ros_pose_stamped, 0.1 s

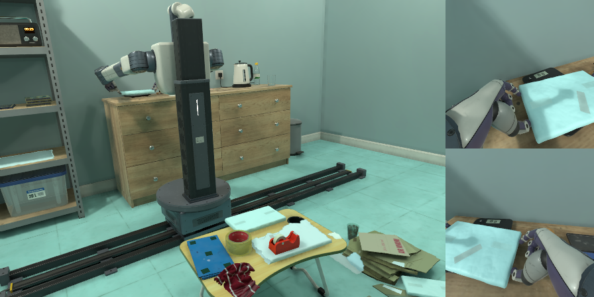R 809 -11 825, 3 59 -81, 100 -4 0, 34, tips 12 19 124, 19 93 125, 6 44 75, -10 40 66, -22 40 59. L 807 263 830, 7 -53 -84, -100 -7 -4, 32, tips 15 -16 125, 19 -91 126, 5 -35 75, -9 -33 67, -20 -34 60. Base. Camera -1620 547 978, 87 -41 -27, -44 -90 -5
right_pose: {position: {x: 0.8086, y: -0.0112, z: 0.8250}, orientation: {x: -0.686, y: -0.657, z: -0.225, w: 0.216}}
right_gripper: {position: 0.0343}
right_thumb: {thumb_x: 0.0116, thumb_y: 0.0191, thumb_z: 0.1237}
right_index: {index_x: 0.0189, index_y: 0.0931, index_z: 0.1249}
right_middle: {middle_x: 0.0057, middle_y: 0.0436, middle_z: 0.0746}
right_ring: {ring_x: -0.0098, ring_y: 0.0403, ring_z: 0.0661}
right_little: {little_x: -0.0217, little_y: 0.0396, little_z: 0.0591}
left_pose: {position: {x: 0.8074, y: 0.2627, z: 0.8299}, orientation: {x: 0.697, y: -0.660, z: 0.217, w: 0.178}}
left_gripper: {position: 0.0316}
left_thumb: {thumb_x: 0.0153, thumb_y: -0.0161, thumb_z: 0.1246}
left_index: {index_x: 0.0194, index_y: -0.0906, index_z: 0.1261}
left_middle: {middle_x: 0.0055, middle_y: -0.0348, middle_z: 0.0755}
left_ring: {ring_x: -0.0095, ring_y: -0.0331, ring_z: 0.0671}
left_little: {little_x: -0.0200, little_y: -0.0342, little_z: 0.0604}
base: {forward: 0.0000, left: 0.0000, turn_left: 0.000}

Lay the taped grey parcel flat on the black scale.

right_pose: {position: {x: 0.8073, y: -0.0028, z: 0.8242}, orientation: {x: -0.677, y: -0.663, z: -0.232, w: 0.220}}
right_gripper: {position: 0.0323}
right_thumb: {thumb_x: 0.0182, thumb_y: 0.0198, thumb_z: 0.1241}
right_index: {index_x: 0.0220, index_y: 0.0905, index_z: 0.1257}
right_middle: {middle_x: 0.0062, middle_y: 0.0431, middle_z: 0.0740}
right_ring: {ring_x: -0.0098, ring_y: 0.0404, ring_z: 0.0662}
right_little: {little_x: -0.0208, little_y: 0.0397, little_z: 0.0588}
left_pose: {position: {x: 0.8075, y: 0.2535, z: 0.8280}, orientation: {x: 0.694, y: -0.662, z: 0.218, w: 0.182}}
left_gripper: {position: 0.0321}
left_thumb: {thumb_x: 0.0230, thumb_y: -0.0155, thumb_z: 0.1248}
left_index: {index_x: 0.0224, index_y: -0.0901, index_z: 0.1261}
left_middle: {middle_x: 0.0055, middle_y: -0.0351, middle_z: 0.0748}
left_ring: {ring_x: -0.0097, ring_y: -0.0335, ring_z: 0.0665}
left_little: {little_x: -0.0200, little_y: -0.0338, little_z: 0.0605}
base: {forward: 0.0000, left: 0.0001, turn_left: 0.000}
